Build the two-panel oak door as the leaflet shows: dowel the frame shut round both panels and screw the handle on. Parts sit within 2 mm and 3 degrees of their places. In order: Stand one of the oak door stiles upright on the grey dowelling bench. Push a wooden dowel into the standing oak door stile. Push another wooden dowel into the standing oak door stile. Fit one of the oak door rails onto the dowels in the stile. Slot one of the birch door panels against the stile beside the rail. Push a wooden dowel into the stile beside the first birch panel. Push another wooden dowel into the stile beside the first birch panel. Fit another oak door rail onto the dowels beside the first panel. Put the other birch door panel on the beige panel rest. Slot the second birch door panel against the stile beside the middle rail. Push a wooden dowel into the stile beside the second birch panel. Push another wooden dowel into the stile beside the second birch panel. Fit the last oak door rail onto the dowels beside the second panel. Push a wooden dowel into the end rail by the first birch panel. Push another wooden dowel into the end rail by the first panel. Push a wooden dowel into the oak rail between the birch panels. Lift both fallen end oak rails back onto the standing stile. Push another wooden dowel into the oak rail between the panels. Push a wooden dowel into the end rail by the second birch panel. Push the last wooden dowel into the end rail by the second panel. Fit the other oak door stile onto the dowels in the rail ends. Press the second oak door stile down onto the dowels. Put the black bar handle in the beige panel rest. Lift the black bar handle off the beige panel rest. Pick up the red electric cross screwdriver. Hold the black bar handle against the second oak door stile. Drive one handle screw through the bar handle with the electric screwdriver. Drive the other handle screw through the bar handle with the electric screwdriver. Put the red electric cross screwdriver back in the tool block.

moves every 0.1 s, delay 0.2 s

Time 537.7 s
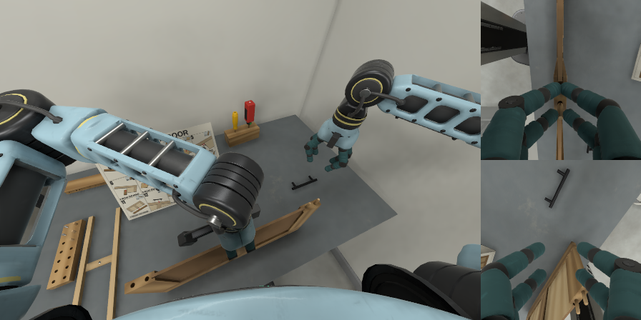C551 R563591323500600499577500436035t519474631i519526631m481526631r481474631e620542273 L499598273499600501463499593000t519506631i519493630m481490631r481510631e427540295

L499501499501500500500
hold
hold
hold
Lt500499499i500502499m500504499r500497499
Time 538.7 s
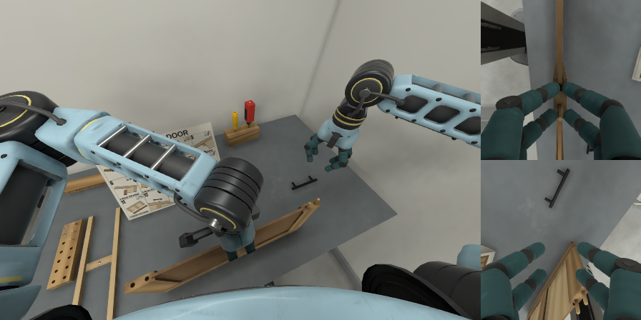C551 R563591323500600499577500436035t519474631i519526631m481526631r481474631e620542273 L499599273499600501463498593005t519511631i519490630m481487631r481512630e427540295

Lt500501500i500498500m500499500
hold
L499496498
L499490499
L489490508
L471499525
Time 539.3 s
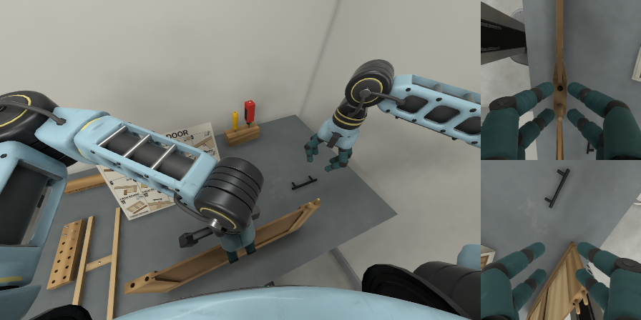C551 R563591323500600499577500436035t519474631i519526631m481526631r481474631e620542273 L499598273499600501463498593014t519515631i519484631m481485631r481516631e427539295

L453509539
L442515545
L436517543500500500500
L434517537
L431518531
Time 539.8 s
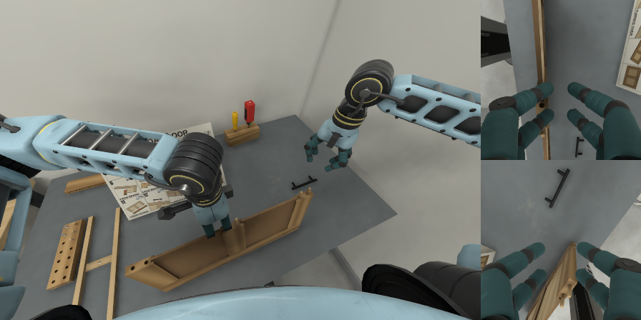C551 R563591323500600499577500436035t519474631i519526631m481526631r481474631e620542273 L485600286500600501463499593014t519515631i519484631m481484631r481516631e411542290

L427518525500500501500
L424519519
L421519514e460507439
L421519512
L423518512
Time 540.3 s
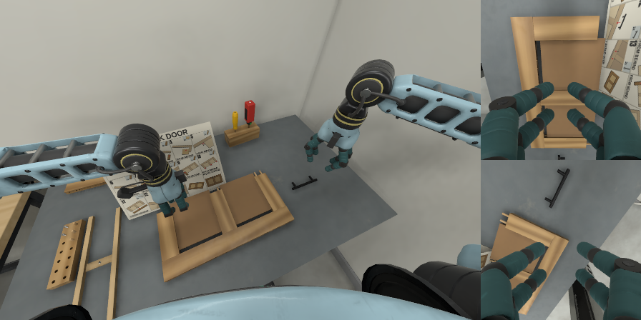C551 R563590323499600499577500436035t519474631i519526631m481526631r481474631e620542273 L455607299501600500463500593014t519515631i519484631m481484631r481516631e387548269

L425518515500499501500
L427519520
L429519524
L429518527
L430518528
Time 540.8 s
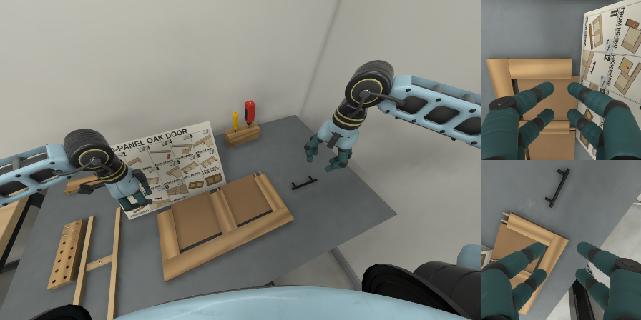C551 R563591324500600499577500436035t519474631i519526631m481526631r481474631e620542274 L424616306501600499462501592014t519515631i519484631m481484631r481516631e377551248

L430517528
L442514522
L464508513
L485504506501500501500
hold
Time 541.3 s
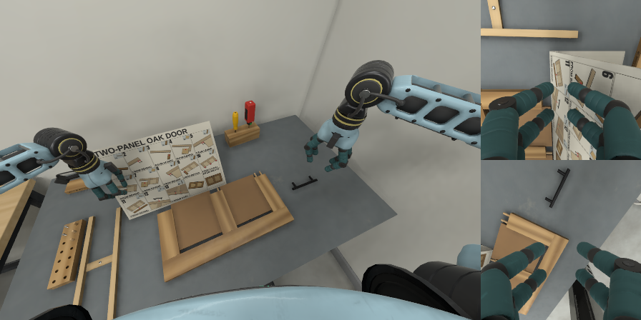C551 R563591323500600499577500436035t519474631i519526631m481526631r481474631e621542273 L395623318501600499462501592014t519515631i519484631m481484631r481516631e376553245

hold
L501499499
hold
hold
L501499499
hold
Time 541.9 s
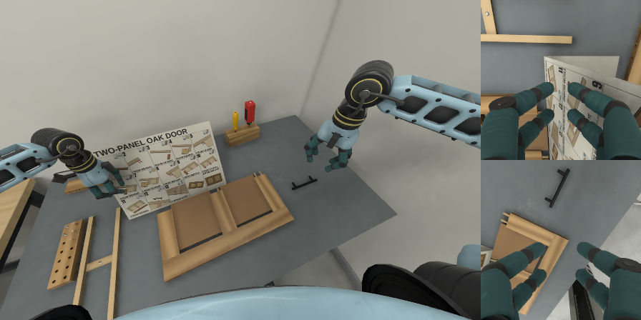C551 R563591323500600499577500436035t519474631i519526631m481526631r481474631e620542273 L394623318500600500462500592014t519515631i519484631m481484631r481516631e376553245

L502499499
hold
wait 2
B500501500
B497506500
B491516500
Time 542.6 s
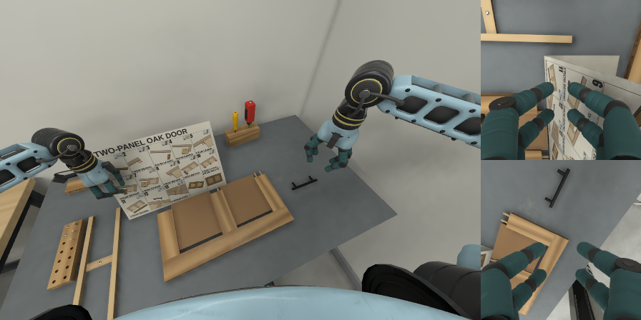C551 R563591323500600499577500436035t519474631i519526631m481526631r481474631e620542273 L394623318500600500462500592014t519515631i519484631m481484631r481516631e376553245

B484528499
B477538499
B473546499
L497500497 B470552499
B468556498
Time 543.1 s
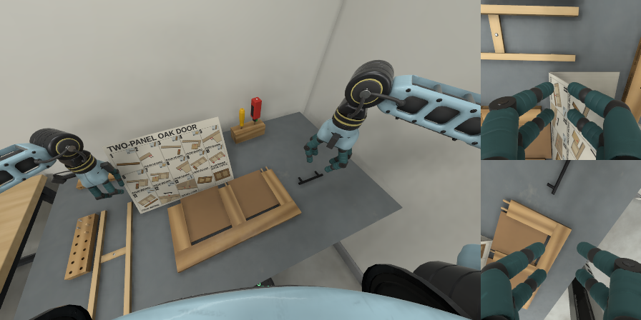C551 R562591323500600499577500436035t519474631i519526631m481526631r481474631e622542274 L394623318500600500462500592014t519515631i519484631m481484631r481516631e377553246

B468556498
B469553499
B472548499
B477540499
B482531499
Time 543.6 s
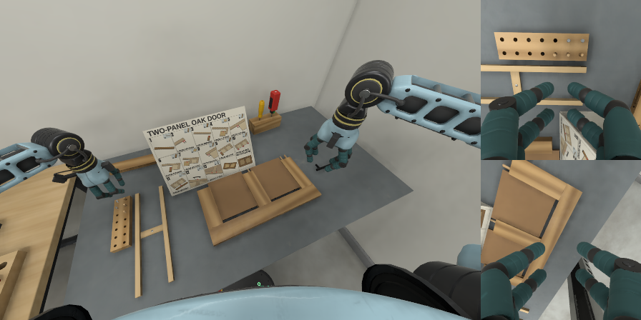C551 R563590324500600499577499436035t519474631i519526631m481526631r481474631e621542274 L395624319500600500462500592014t519515631i519484631m481484631r481516631e377553246

B488520500
hold
hold
hold
L503519500 B500501500
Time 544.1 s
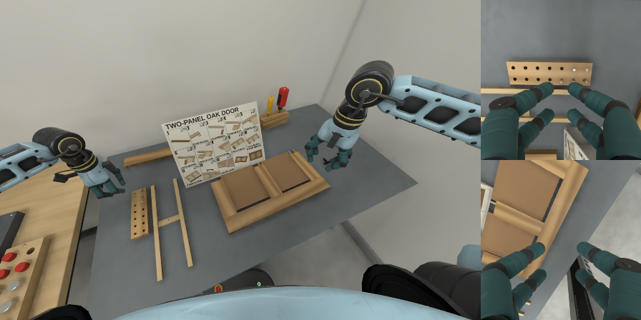C551 R564590324500600499577500436035t519474631i519526631m481526631r481474631e622542274 L395624319500600500462500592014t519515631i519484631m481484631r481516631e378553247

L501539498
L501554498
L502555500
L504552501
L504546501
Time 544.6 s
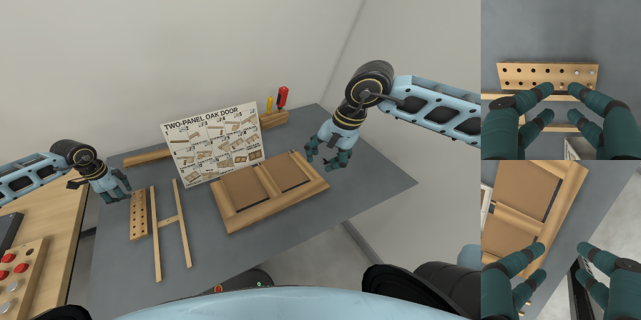C551 R563590324500600499577500436035t519474631i519526631m481526631r481474631e621542274 L395638319500600499462501592014t519515631i519484631m481484631r481516631e378557250

L502531499
L501516498
hold
hold
hold
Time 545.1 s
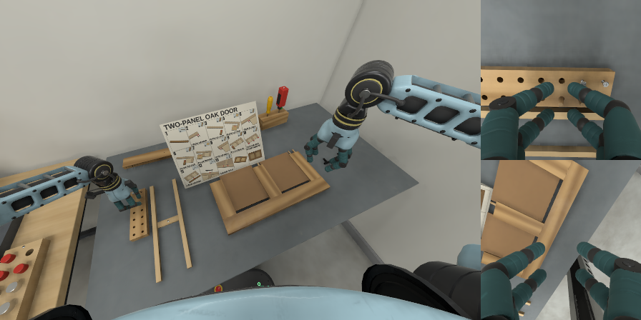C551 R563591323500600499577500436035t519474631i519526631m481526631r481474631e621542273 L396651319500600499462501592014t519515631i519484631m481484631r481516631e379561253

hold
hold
L497501500
L495503499500501500500
L495511499
L498518499
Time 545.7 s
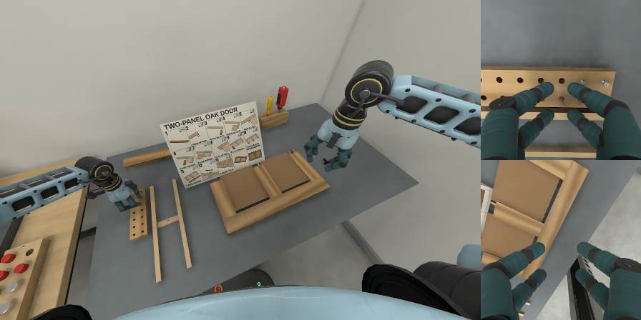C551 R563591323500600499577500436035t519474631i519526631m481526631r481474631e620542273 L396651319500600500462500592014t519515631i519484631m481484631r481516631e379561253

L500517499
L500510499501500501500
L500502499
hold
L500500499500500500500
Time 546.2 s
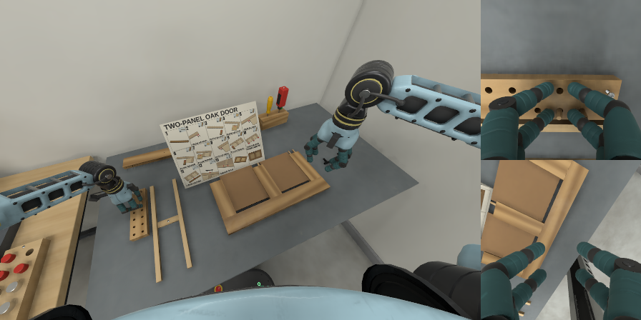C551 R563591323500600499577500436035t519474631i519526631m481526631r481474631e620542273 L394656319500600500463500593014t519515631i519484631m481484631r481516631e380563254

hold
hold
hold
hold
Lt500495500i500505500m500505500r500495500
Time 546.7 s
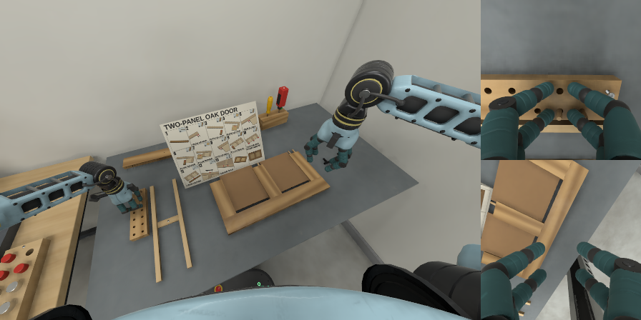C551 R563591323500600499577500436035t519474631i519526631m481526631r481474631e620542273 L394656319500600500463500593014t519515631i519484631m481484631r481516631e380563254

hold
Lt500495500i500505500m500505500r500495500
Lt500495500i500505500m500505500r500495500
Lt500495500i500505500m500505500r500495500
Lt500495500i500505500m500501500r500499500
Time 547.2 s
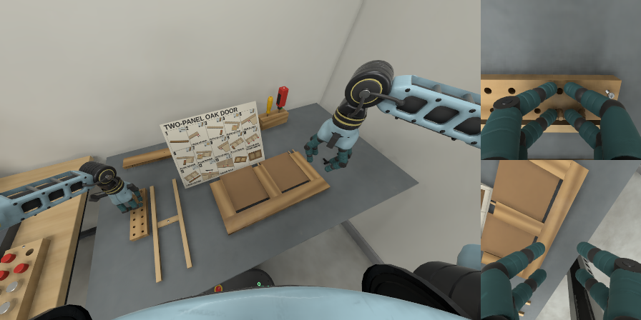C551 R563591323500600499577500436035t519474631i519526631m481526631r481474631e620542273 L394656319500600500463500593005t519510631i519489631m481488631r481512631e380563254

Lt500499500i500501500m500503499r500497499
Lt500497498i500506497m500508497r500492497
Lt500494497i500509495m500512495r500488495
hold
Lt500498499i500504498m500507497r500493497
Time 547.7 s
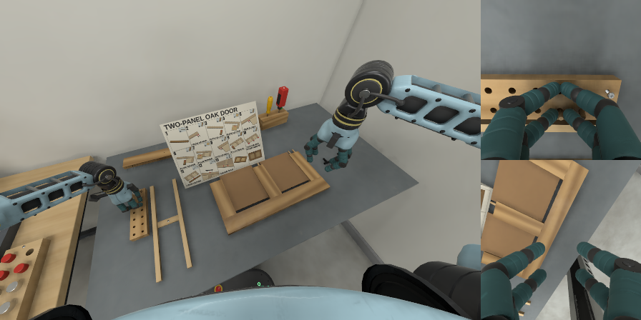C551 R563591323500600499577500436035t519474631i519526631m481526631r481474631e620542273 L394656319500600500463500593000t519506631i519493631m481490632r481510632e380563254

Li500503499m500506498r500495498
Lt500499499i500503499
hold
R497500499500499500500t500495500i500505500m500505500r500495500 Lt500499499i500503498
R478505500500491500500t500483500i500516500m500516500r500484500 Lt500504500i500498499m500501498r500499498
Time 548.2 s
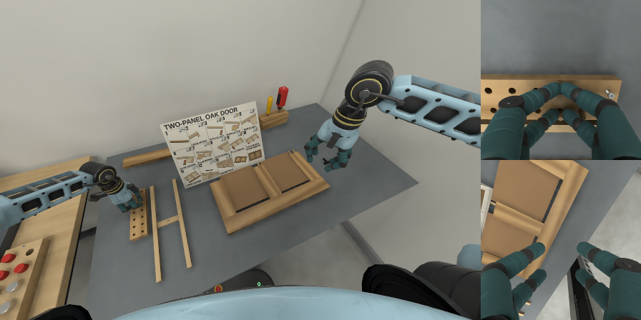C551 R563591323500600499577500436035t519474631i519526631m481526631r481474631e620542273 L394656319500600500463500593000t519506631i519493631m481490632r481510631e380563254

R453511502500482500500t500479500i500520500m500520500r500480500 Lt500514501i500487501m500491500r500509500
R434515503500475500500 Lt500520501i500480501m500483500r500517500
R425517503501472501500 L500499500t500517500i500482501m500483500r500517500
R423517502501471501500t500498500e449493548 L500491499m500486500r500513500
R423518501501470502500 L500481499t500505500m500491500r500510500
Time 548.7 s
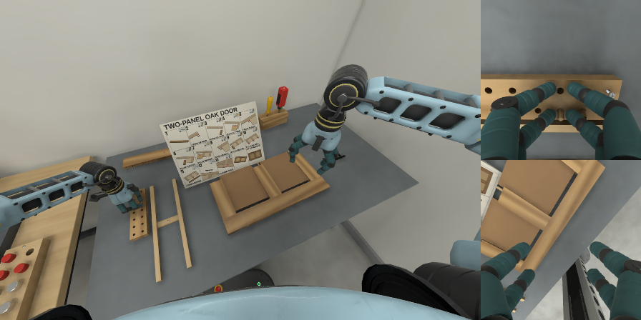C551 R551594324500600499586499450072t519455631i519543632m481543631r481457631e614541283 L394656319500600500463500593019t519518631i519483631m481484631r481517631e380563254

R424517501501470502500 L500473499t500501500m500497500r500507500
R424518501501470502500 L502469498m500501500r500502500
R424517502501471502500 L515461495r500499500
R423518502501471502500 L530450491500501500500m500501500r500498500
R424517502501470502500 L542442487r500498500
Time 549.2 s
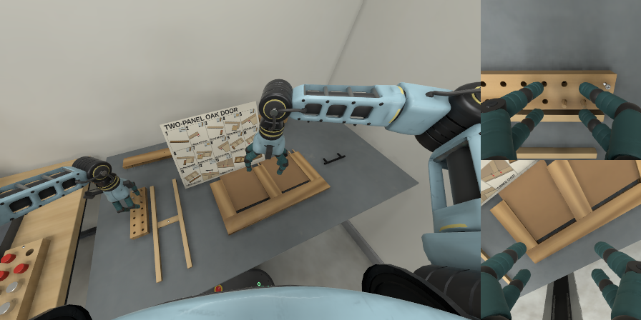C551 R519601326501600499600499491077t519453631i519547632m481547631r481453631e591540301 L395649319500600500463500593039t519528631i519472631m481471631r481531631e379560251

R427517502501471502500 L547438484e496484492
R447512501501479502500 L549437484499501500500e499485500
R471506500 L549437484e500485504
L549437484498502499500
L550436485
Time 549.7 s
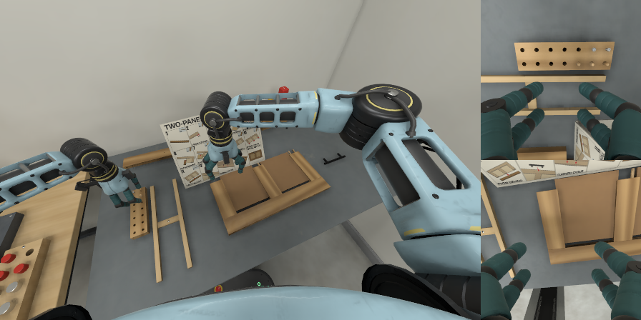C551 R487609327500600498595500533077t519453631i519547631m481547631r481453631e561545309 L412623314499600501464498593039t519528631i519472631m481472631r481529631e377553247

L550437485499502499500
R501500499 L549437484
L548438484
L546440484499501500500
L535456488
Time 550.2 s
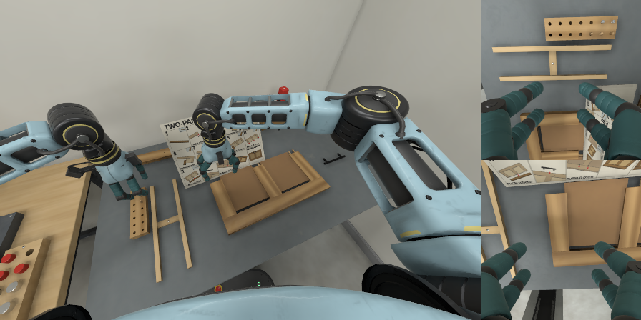C551 R486609328499600499594501534077t519453631i519547631m481547631r481453631e560545309 L430599308500600501465499594039t519528631i519472631m481472631r481528631e378548251

L520475493
hold
hold
hold
hold
